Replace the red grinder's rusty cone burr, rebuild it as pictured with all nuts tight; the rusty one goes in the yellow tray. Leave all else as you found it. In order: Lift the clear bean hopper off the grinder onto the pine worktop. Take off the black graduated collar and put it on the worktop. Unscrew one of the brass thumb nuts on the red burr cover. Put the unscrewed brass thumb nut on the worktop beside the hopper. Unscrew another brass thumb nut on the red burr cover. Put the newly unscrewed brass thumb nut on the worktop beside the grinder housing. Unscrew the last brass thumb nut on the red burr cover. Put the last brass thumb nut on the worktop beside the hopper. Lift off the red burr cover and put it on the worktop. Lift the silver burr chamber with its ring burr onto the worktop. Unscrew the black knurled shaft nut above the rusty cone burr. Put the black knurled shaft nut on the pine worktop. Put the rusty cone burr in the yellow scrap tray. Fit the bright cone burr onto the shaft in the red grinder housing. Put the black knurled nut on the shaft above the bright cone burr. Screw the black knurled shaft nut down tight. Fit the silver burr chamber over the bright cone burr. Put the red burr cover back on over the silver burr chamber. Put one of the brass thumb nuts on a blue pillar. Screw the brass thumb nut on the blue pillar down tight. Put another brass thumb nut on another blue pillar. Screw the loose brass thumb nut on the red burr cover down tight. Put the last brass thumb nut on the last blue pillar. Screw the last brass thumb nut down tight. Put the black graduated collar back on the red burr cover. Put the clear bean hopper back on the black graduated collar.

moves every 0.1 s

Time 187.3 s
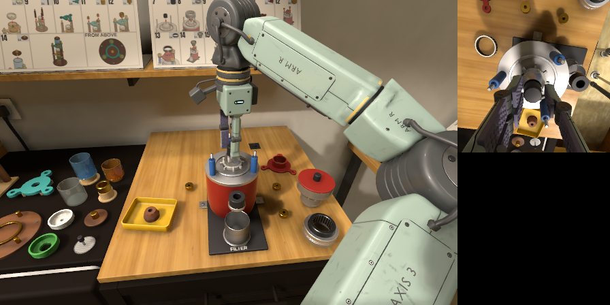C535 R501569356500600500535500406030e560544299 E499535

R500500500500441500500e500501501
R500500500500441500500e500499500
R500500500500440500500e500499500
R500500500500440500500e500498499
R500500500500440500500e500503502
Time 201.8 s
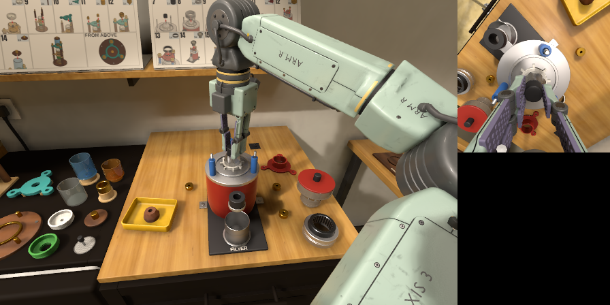C535 R501570357500600501429500571023e559536293 E499535

R500500498499558500500e500499499
R500500498499559500500e500500500
R501500499499555500500
R501500499499537500500e498493495
R500500498500517500500
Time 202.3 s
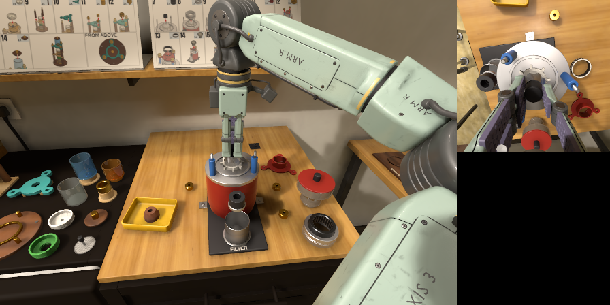C535 R501570357499600500506500600023e559534292 E499535

R500500499500505499500
hold
hold
R501500499499500500510
R501500499499500500509
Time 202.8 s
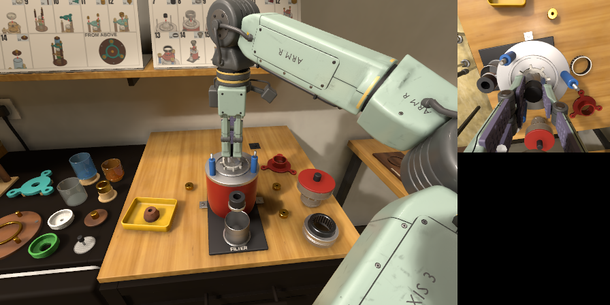C535 R501570357500600500508500600025e559534292 E499535

hold
hold
hold
hold
R500491499
R501483499500498500500
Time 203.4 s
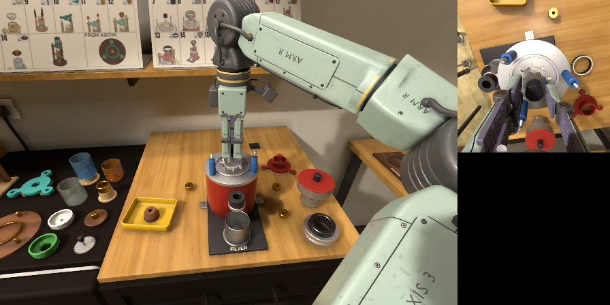C535 R501568356500600500508500600032e558533292 E499535

R507483496500488500500
R516490493500475500540
R527496489500460500540
R533499486500450500540
R535500484500447500540e522520486
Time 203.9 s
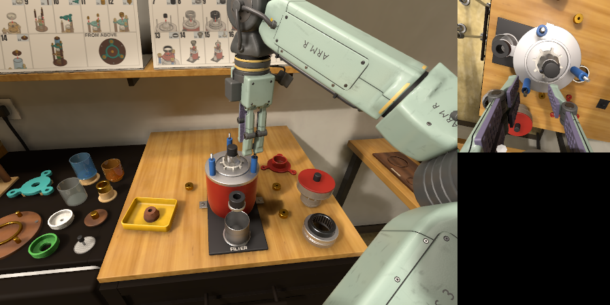C535 R511563352500600500457500590045e564539289 E499535

R536500483500445500540e520511478
R536500484500445500540e517501471
R534500484500445499540e515501472
R534502485500445499532e513501472
R532504486499445499500e511500471
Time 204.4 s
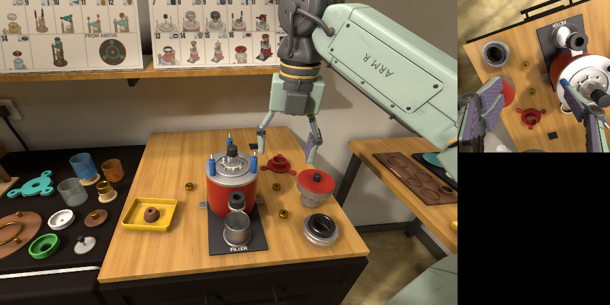C535 R529564343500600501401500511088e574543275 E499535

R530506487499445500500e510501473
R528509487500444500500e510504474
R526513488500445500500e508504475
R523515490500446499500e507505477
R522518491500445499500e508509481
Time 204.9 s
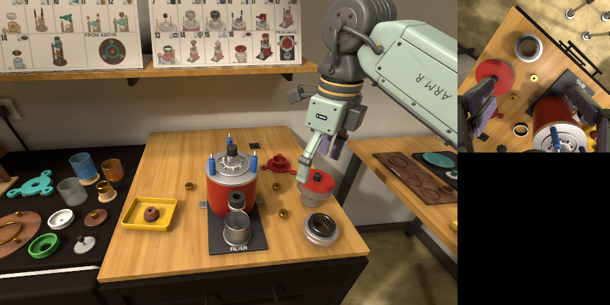C535 R544569337500600500437500422103e579544261 E499535

R519521491500445500500e507508481
R516525493500446500500e506507481
R513528494500446500500e505507483
R511532495500445500500e507514488
R508535496500445500500e507516490
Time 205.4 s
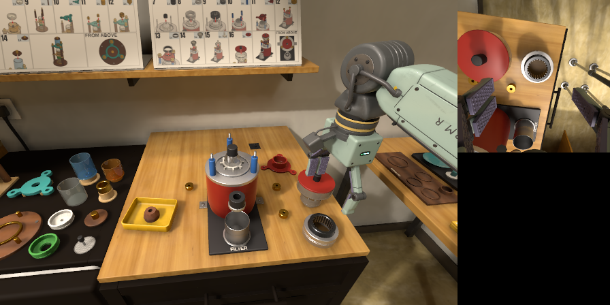C535 R552583333500600500531500405103e582550252 E499535

R505539498500445499500e505512490
R503540499500448499500e505516494
R501532499500459500500e506520498
R500522500500472500500e504512498
R500511500500485500500e501502498
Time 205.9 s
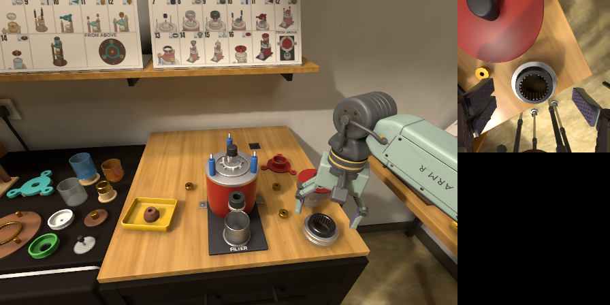C535 R553601332500600500591500458103e585558250 E499535

R500504500e500499498
hold
hold
R500505500500500500484
R500511500
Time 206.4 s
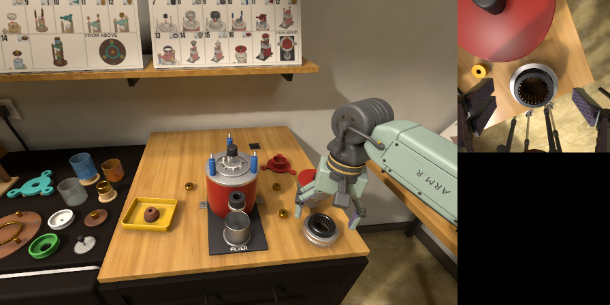C535 R554604332500600500593500462102e585558249 E499535

R500517500
R500519500
R500517500
R500513500
hold
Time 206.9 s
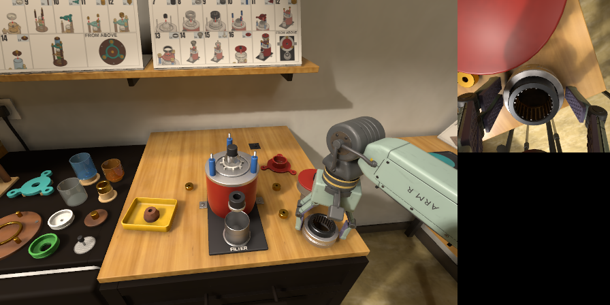C535 R554612332500600500593500462087e586562249 E499535

R500502500
R500500500
R500500500500500500484
hold
hold
hold
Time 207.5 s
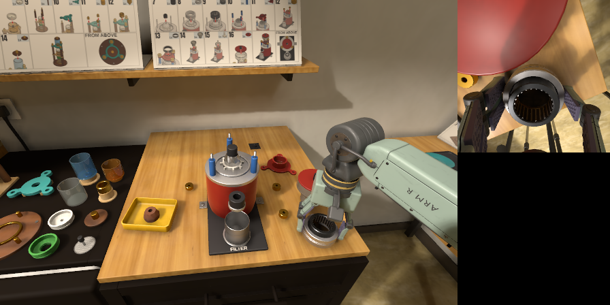C535 R554612332500600500593500462077e586563249 E499535

hold
hold
hold
R500500500500500500492
hold
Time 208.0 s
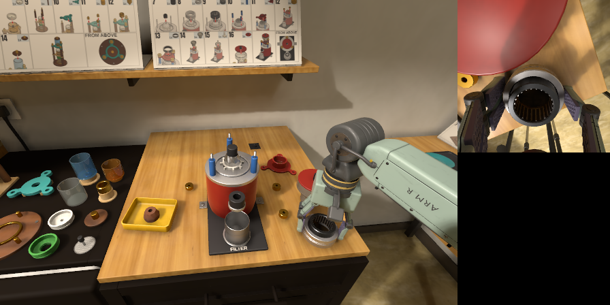C535 R554612332500600500593500462077e586563249 E499535

hold
hold
hold
R500490500
R500478500500499500500
R500462500500497500500
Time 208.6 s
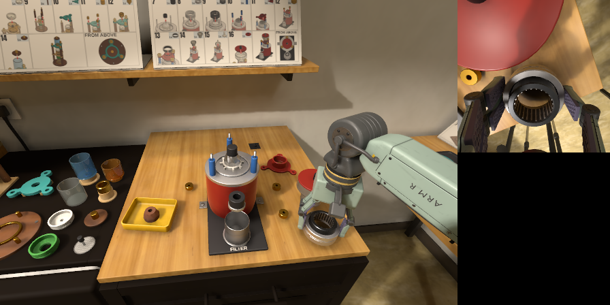C535 R554608332500600500593500463077e586561249 E499535

R499449500500496500500
R496443502500495500500
R492443504500495500500
R485445507500494500500e487470516
R477447511500493499500e486472523
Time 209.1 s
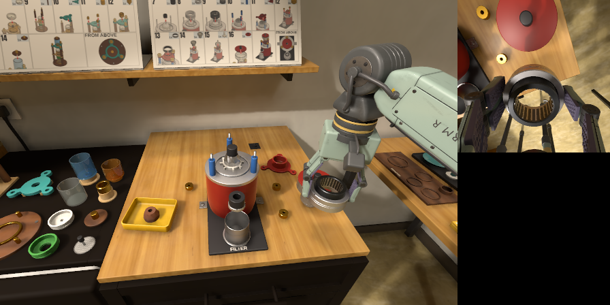C535 R550579334499600500596501472077e581547254 E499535

R468456514500493499500e486480532
R460464518500492500500e485487540
R455475521500493500500e483489542
R451482523500493500500e479487540
R448490524500493500500e476486538
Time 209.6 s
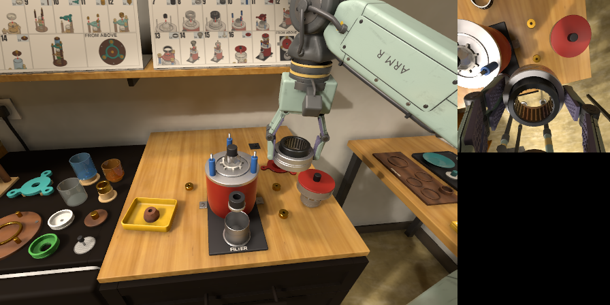C535 R532563343500600500599500483077e572539274 E499535

R448495524500494500500e475488537
R449498523501495500500e474491536
R452499522501495501500e474493533
R463500517501496501500e479496525
R475501512500497501500e486498516
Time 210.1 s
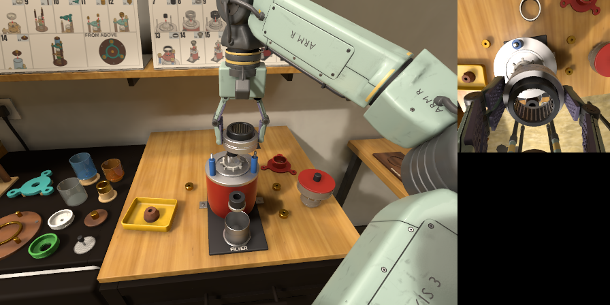C535 R504561356500600500600500495077e559534292 E499535

R489501505
hold
R501499500501500500500
hold
R500500500
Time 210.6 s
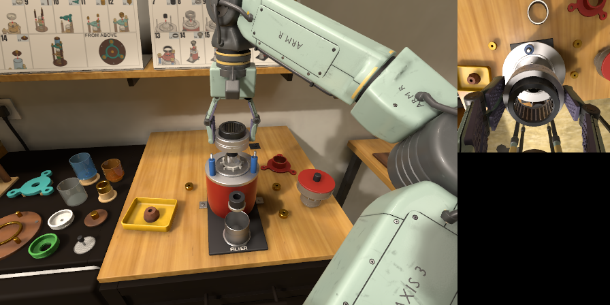C535 R501562357500600500600500496077e557534294 E499535

R500507500
R500516500
R501523500
R501525500
R500520500
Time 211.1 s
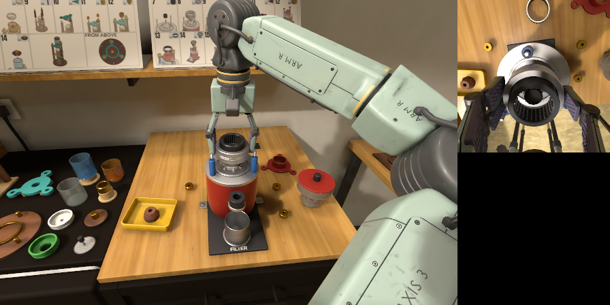C535 R501571357500600500600500496077e560538295 E499535

R500516500
R500512500
R500510499
R500506499
hold
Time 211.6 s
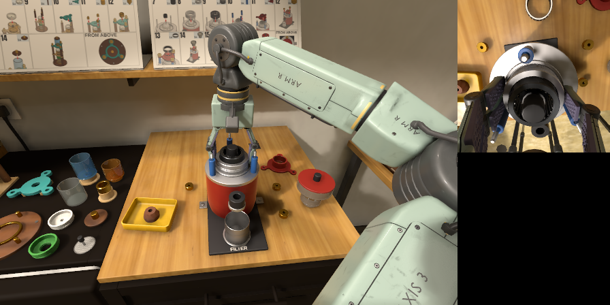C535 R501578357500600500600500496077e562541295 E499535

hold
R500500500500500500510
hold
hold
hold
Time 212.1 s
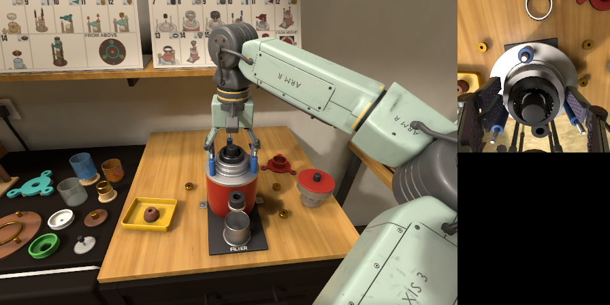C535 R501578357500600500600500496087e562542295 E499535

hold
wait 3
R500491500
R500481500
R500472500
R501469501e490484499
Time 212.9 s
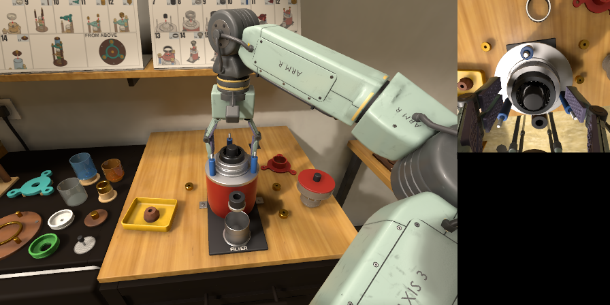C535 R501573357500600500600500496087e560539295 E499535

R508478508
R516489517500501499487
R527498528500503500500
R536500537500504500500
R540501540500504500500
